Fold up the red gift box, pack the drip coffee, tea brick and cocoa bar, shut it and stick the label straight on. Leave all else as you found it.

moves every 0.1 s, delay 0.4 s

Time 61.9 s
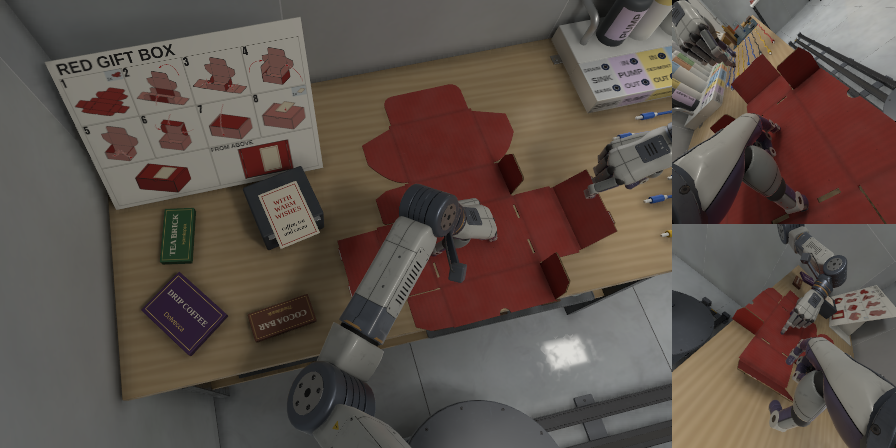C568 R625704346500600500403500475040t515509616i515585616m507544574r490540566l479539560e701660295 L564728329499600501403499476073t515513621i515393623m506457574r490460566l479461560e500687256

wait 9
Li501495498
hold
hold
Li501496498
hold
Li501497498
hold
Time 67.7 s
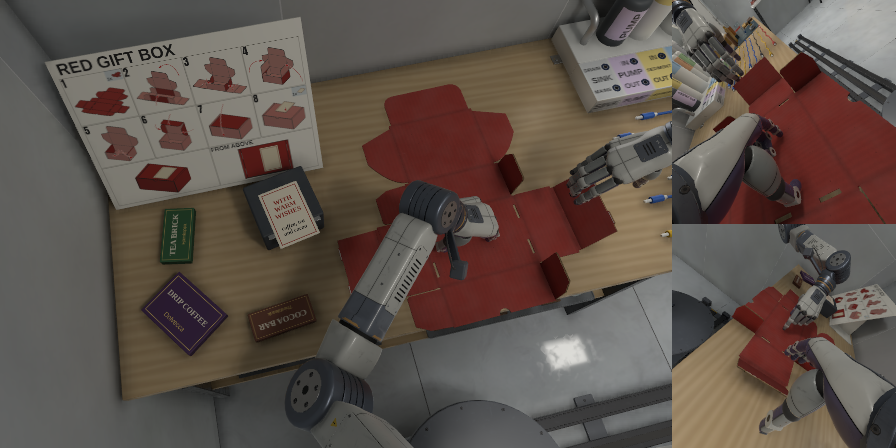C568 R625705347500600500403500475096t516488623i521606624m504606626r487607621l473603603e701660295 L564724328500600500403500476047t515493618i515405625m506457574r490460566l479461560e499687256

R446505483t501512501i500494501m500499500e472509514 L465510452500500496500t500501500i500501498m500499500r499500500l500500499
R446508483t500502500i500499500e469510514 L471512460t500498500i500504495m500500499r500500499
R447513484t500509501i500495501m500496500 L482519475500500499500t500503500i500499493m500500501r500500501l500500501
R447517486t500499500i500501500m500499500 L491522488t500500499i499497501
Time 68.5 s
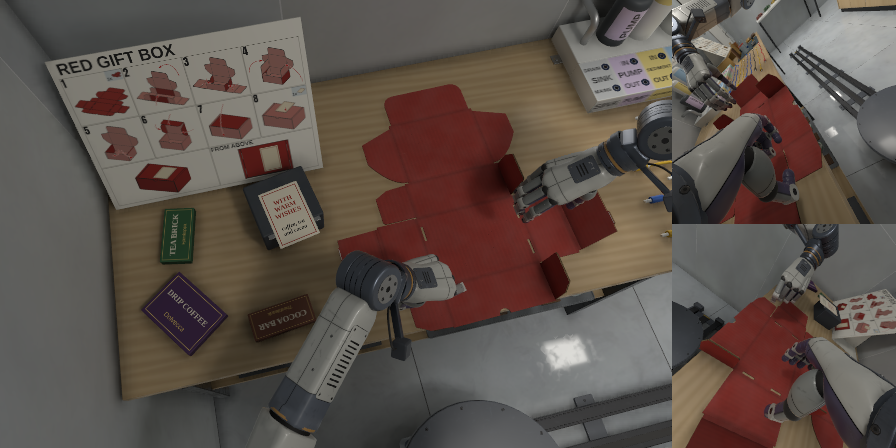C568 R593708336501600500403501475072t515505625i521591626m504593626r487595621l472594607e682667303 L542722298506600502403507475028t516483607i516422610m506457574r490460565l479461559e476683223

R496531499 Lt500502500i500500497m500500501r500500501l500500501
R499525500 Li500499498m500500501
R500518500 Lr500500502l500500501
R501514499 Ll500500501
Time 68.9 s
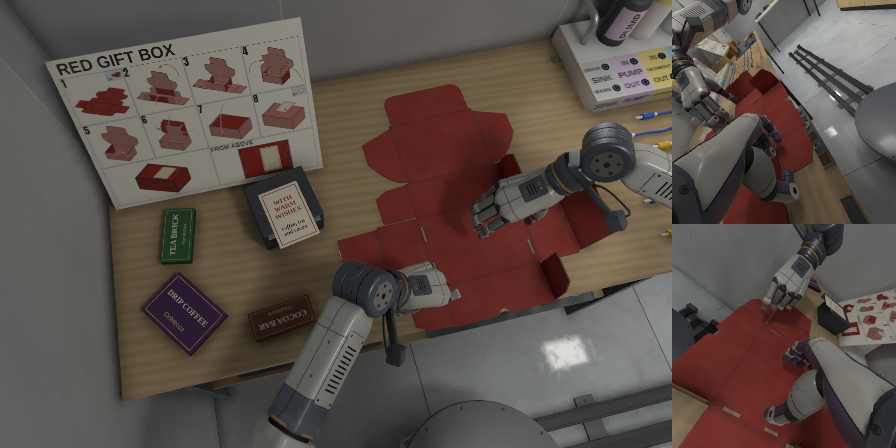C568 R579719333501600499403501476079t515500624i521594625m504594626r487595621l472595607e672673303 L541725298506600502403506475026t516481606i516423610m506457574r490460565l479461559e477683223

R502514499
R502516500m500502501
R502517500m500503501
hold
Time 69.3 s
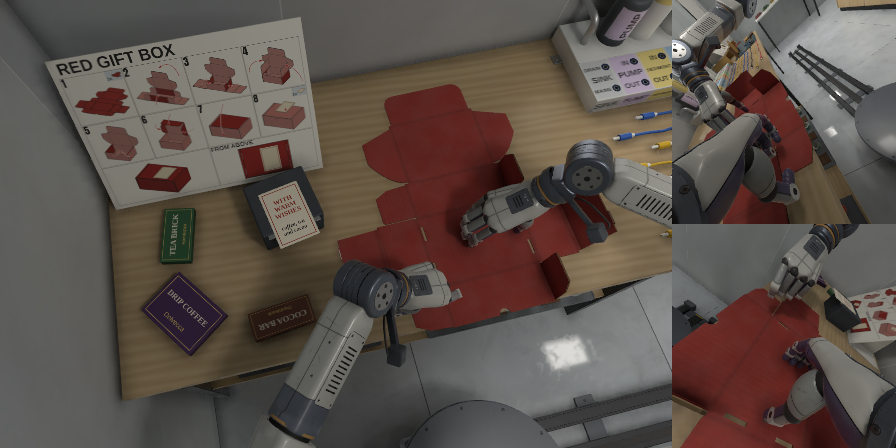C568 R578727333499600500403499476079t515499624i521594625m504593625r487595621l472595607e672676302 L542725298506600502403506475028t516483607i516423607m506457574r490460566l479461559e477683223

Rt500502500i500501500m500505501
Rt500502501m500505502
Rt500503501m500506502
hold
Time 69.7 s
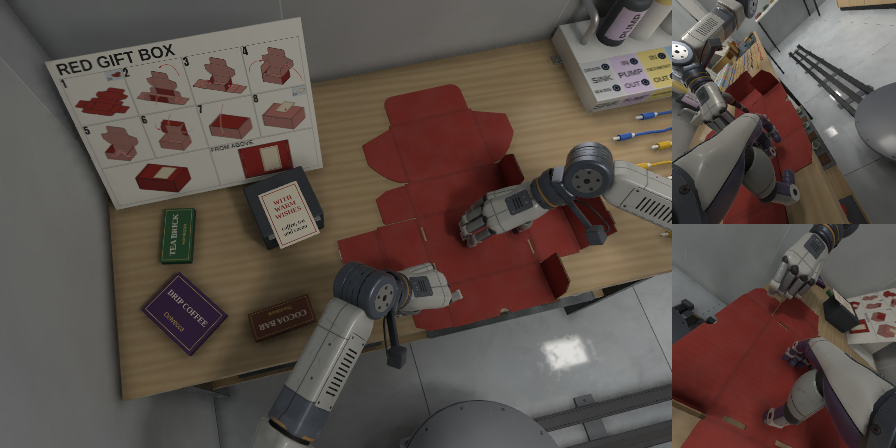C568 R578727333499600501403499476080t515498624i521594625m504592624r487595621l472595607e671676302 L542725298506600502403506475028t516483607i516423607m506457574r490460566l479461560e477683223

Rm500507502 L499501503
L499501504
Rt499504500m499508502 L499502505
hold
Rm499509502
hold
Rt499504501m499509502
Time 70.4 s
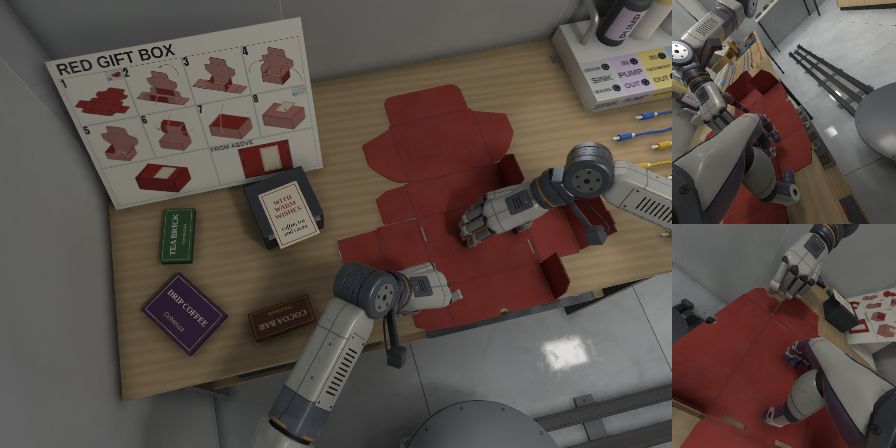C568 R578727333499600501403499476080t515498624i521594625m505592624r487595621l472595607e671676302 L541725298506600502403506475028t516483607i516423607m506457574r490460566l479461560e477683223

Rm499510502 L499505502
L500512502
Rt499504501 L501518502
Rm498511502 L502518503
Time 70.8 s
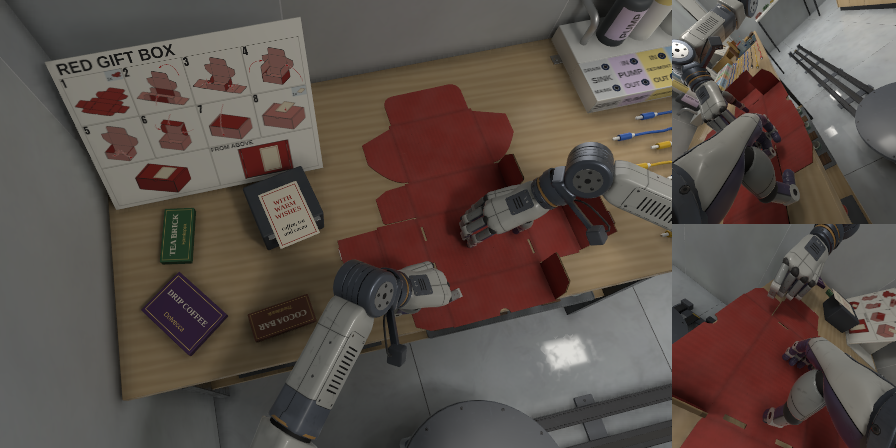C568 R578727333499600501403499476080t515499624i521594625m504593625r487595621l472595607e671676302 L542725298506600502403506475028t516483607i516423607m506457574r490460566l479461560e477684224

L503513503
L504507503
Rm498512501 L504503503
L504502504
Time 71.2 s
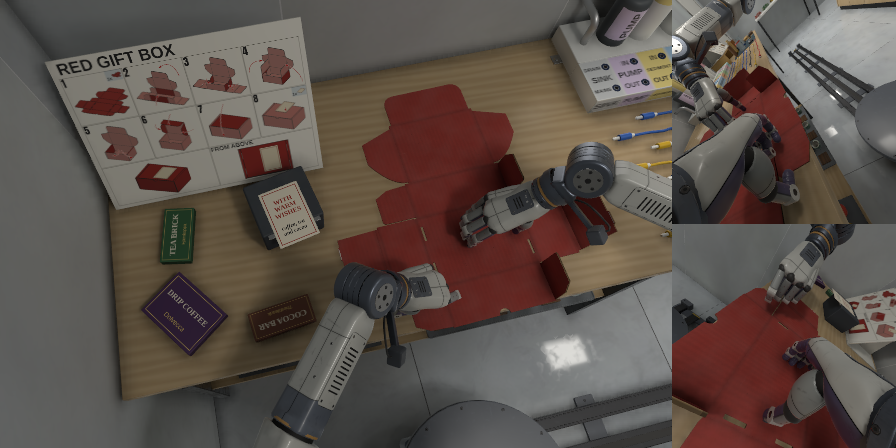C568 R578727333499600501403499476079t515499625i521594625m504593625r487595621l472595607e671676302 L542730298506600502403506475028t516483607i516423607m506457574r490460566l479461560e478685223

L505502504
Rt499504500m498513501
hold
Rm498514501
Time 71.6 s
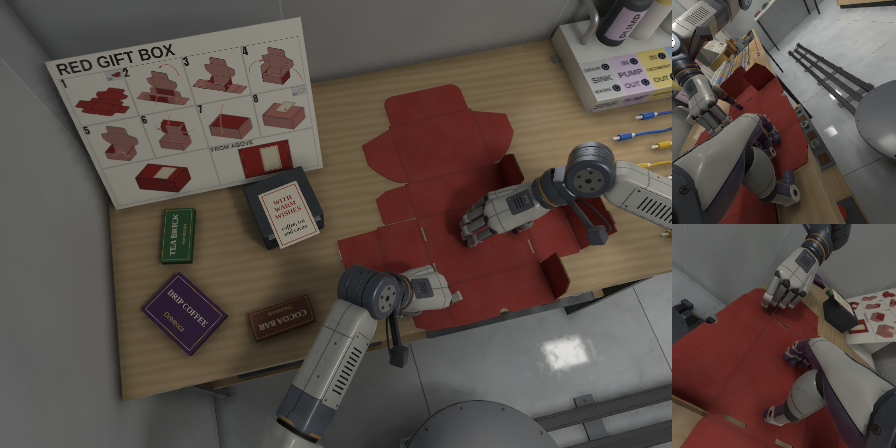C568 R578727333499600501403499476079t515499625i521594625m504593625r487595621l472595607e672676302 L543731299506600502403506475030t516484607i516423607m506457574r490460566l479461560e479686224

Lt499497499
Lt498496499
Rm498515501
hold
Lt498495498
hold
